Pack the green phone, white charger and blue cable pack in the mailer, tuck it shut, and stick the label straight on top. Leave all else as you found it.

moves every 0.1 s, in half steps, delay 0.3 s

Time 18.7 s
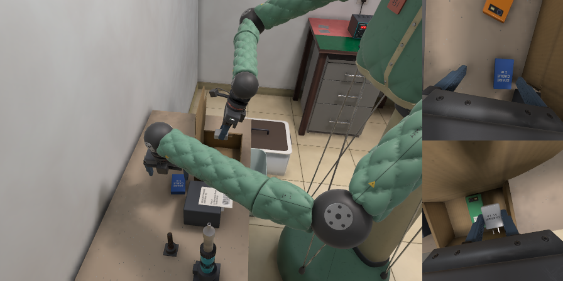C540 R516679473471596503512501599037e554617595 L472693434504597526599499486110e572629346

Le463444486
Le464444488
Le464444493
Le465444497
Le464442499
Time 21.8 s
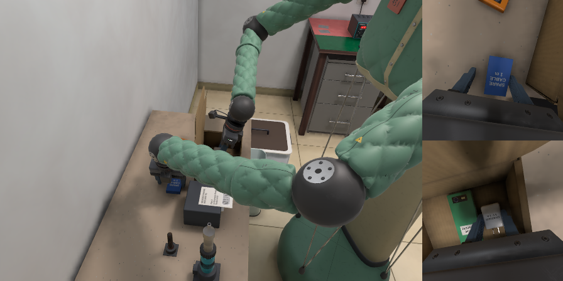C540 R516701473471596504511500599037e558624592 L474703434504597526599500485064e556599338

L503496499499500502497
L503496499499500502496
hold
L503498499500500500497
hold
hold
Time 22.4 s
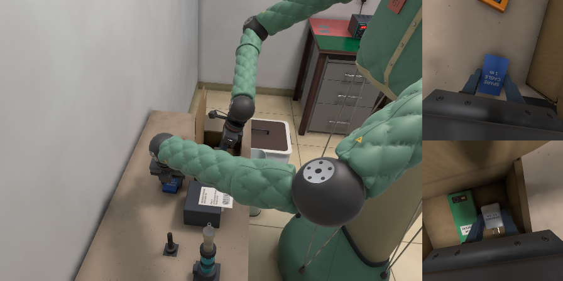C540 R516701473471596504511500599037e558624592 L474703434503597526599501485049e556599338

hold
hold
R503496499500500500510
R503496499500500500506
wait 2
R503488499 L503488499
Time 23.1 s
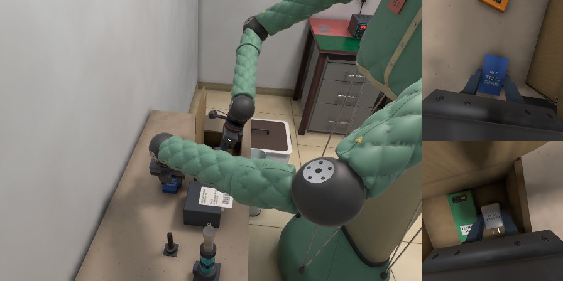C540 R516701473471596504511500599046e558624592 L474703434503597525599501485047e556599338

R503470499 L503472499
R501446498 L496454494
R503426497 L488446487499500502500e491474496
R503422499500502500500 L481434471497496503500e489464489
R502436501 L477418453493490506500e497456473
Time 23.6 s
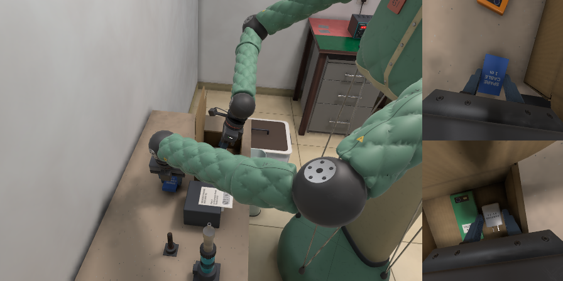C540 R516697473471596504512500599043e558623592 L474700434503597525599501485047e556598337

R503450510494512500500 L487412437493480506500e508454456
R507458522485528499500 L502416428494470504500e519454445
R510452536476542495500 L523426423495460502500e531460437
R512440547469548492500 L541436421495452502500
R509428555463552490500 L558450426496442500500
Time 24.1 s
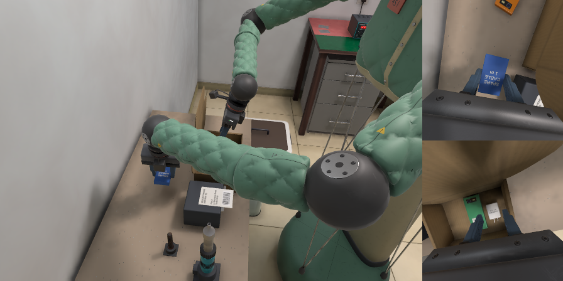C540 R517680475472596502518503598043e556617596 L469680422497598521600504496047e556587328

R505424553463548486500 L571466437498436499500
R493424551462546481500 L579480451500432500500
R482430547461546479500 L583494467504430500500e553512456
R472440545461552474500 L587506490506430500500e544520470
R464454544463556469500 L586514516506430500500
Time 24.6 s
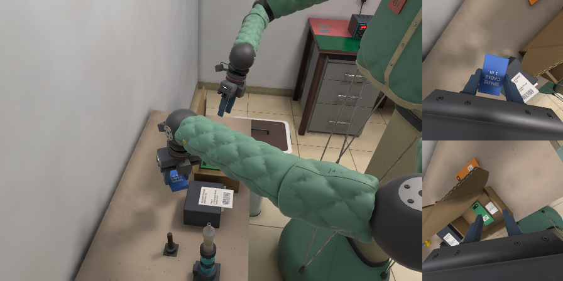C540 R518665486477596486556525579043e569609614 L481668405487598514592506540047e570578307

R460468543464560465500 L580524543506434500500
R463482541467562462500 L564528569506442502500
R465492536474558462500 L548528587506452502500
R469498531479552466500 L538528598506460502500e466562562
R478504517486538475500 L528528601506468502500e458558572
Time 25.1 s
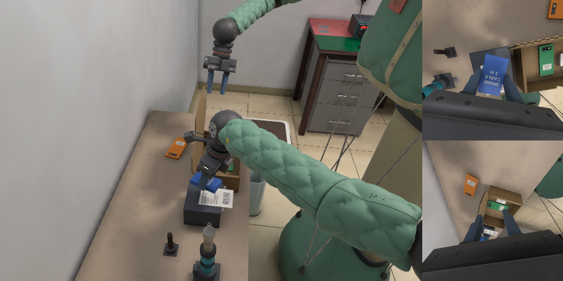C540 R509651500489590459594523525043e581597629 L504671407479597507546503589047e582584299

R490512505493522485500 L521524602504476501500e455556579
R496510494498510495500 L514520587503484503500e462548571
R500504494 L508512567501490503500
R504498495500500500500 L507506539502494501500
hold
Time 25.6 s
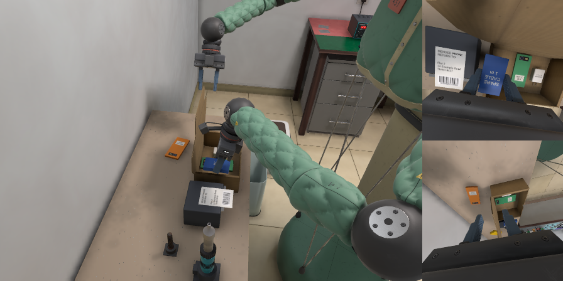C540 R503653505494586449599500488043e585595632 L512678434476597504516500599047e574600315

L504498501
hold
hold
L500518500
L500540500
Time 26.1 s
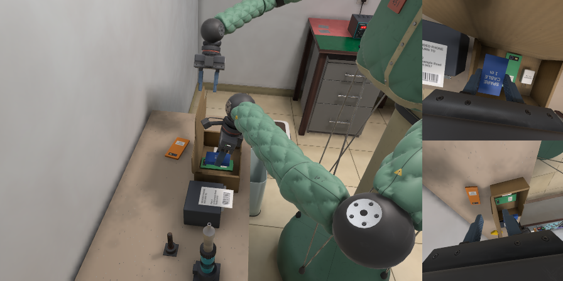C540 R503653505494586449599500488043e585596632 L513680441475597504512499599047e570605323

L503566499499500502500e504528519
L503576499e504532523
L503566499e505530521
L501544498500500500500
L503530499
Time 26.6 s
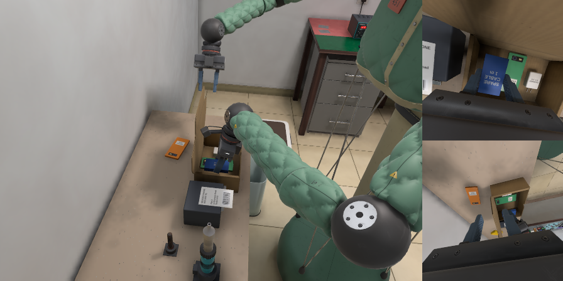C540 R503653505494586449599500488043e585596632 L513691442474597503512500599047e571609324

R503498499 L504522500
L503510499
hold
hold
L503498499500500500506
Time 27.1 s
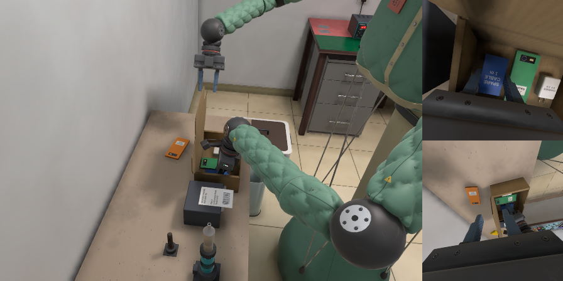C540 R503653505494586449599500488043e585596632 L513702442474597503512500599047e573614327

hold
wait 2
L501494498
L501478498
L503456499
L503434499e483472494
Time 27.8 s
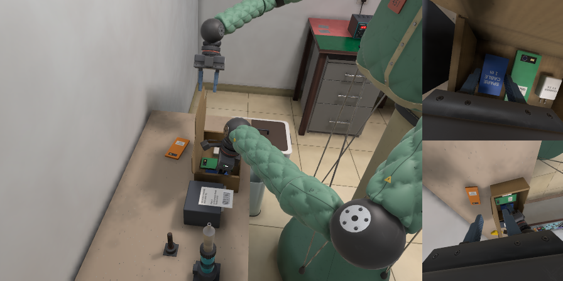C540 R503653505494586449599500488043e585596632 L513702442474597503512500599053e573615327

L503420499e482464491
L501428498500502500500e484468492
L500442494501506498500e489472489
L498452478503518497500e499466474
L492450460508534495500e507448453
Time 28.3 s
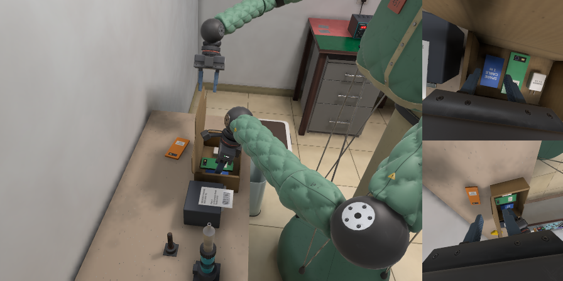C540 R503653505494586449599500488043e585596632 L513690442474597503512500599053e571609325

L488444446512546492500
L483434438516552491500
L479428436517552494500
L475428437519550496500
L468424438522552500500
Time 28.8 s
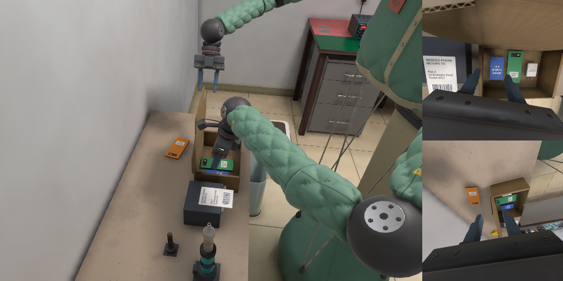C540 R503653505494586449599500488043e585597632 L511676434480597513534494594053e573597314

L465428442521554502500
L461436446521560508500
L457446456520566514500
L460464470517572522500e492496505
L466482483515572527500
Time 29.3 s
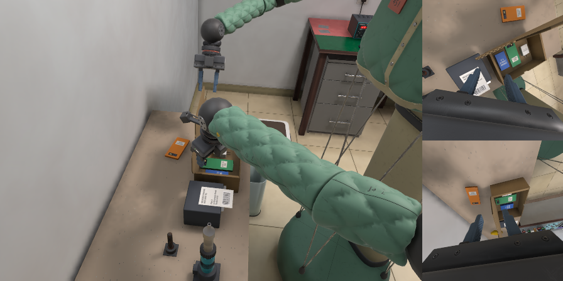C540 R503653505494586449599500488043e585596632 L503657418495593536573479564053e581582299

L477500493512566530500
L487512499509556527500
L495514507504536519500
L501516509501516509500
L504512506500506504500
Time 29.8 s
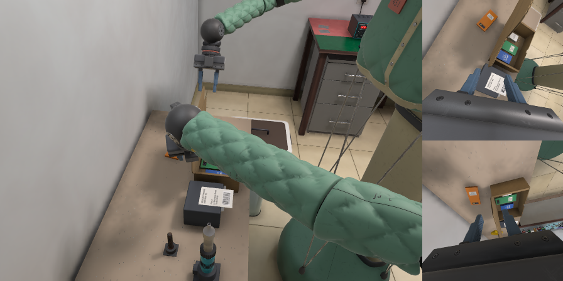C540 R503653505494586449599500488043e585596632 L493649411505586550599491506053e582581298

hold
hold
R501508492500500500483 L502508505500498500473
R499520485 L502520511
R500532478 L503534520e483518521
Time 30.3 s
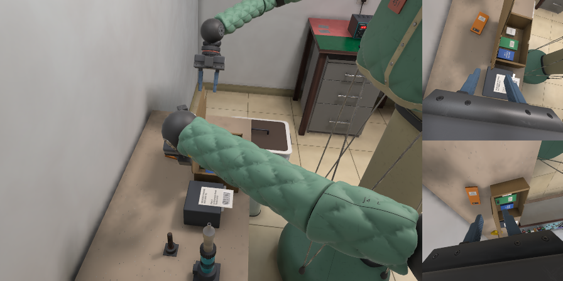C540 R503653505494586449599500488043e585596632 L492653413506586551599500488053e581584300

R499538476 L504540523
R500536477 L505536521
R501526481 L504526517
R502512490 L503512508
hold
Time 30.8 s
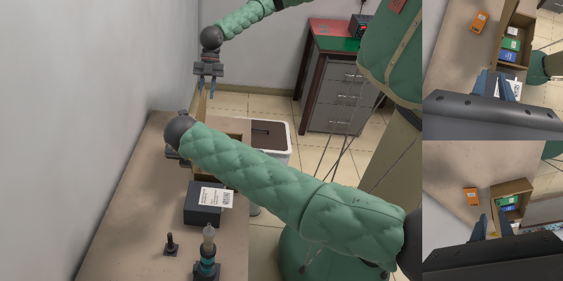C540 R502660501494586449599500488026e583601629 L492660416506586551599500489026e579587303

hold
R503496499502498501474 L503496499502500501474
hold
R501496498500500500500 L503498499
hold
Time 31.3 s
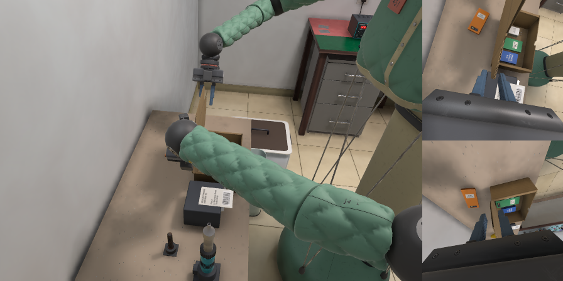C540 R502664499494586449599500488026e583604627 L492664419506586551599500489026e579590305

L503498499499500502500
hold
hold
hold
hold
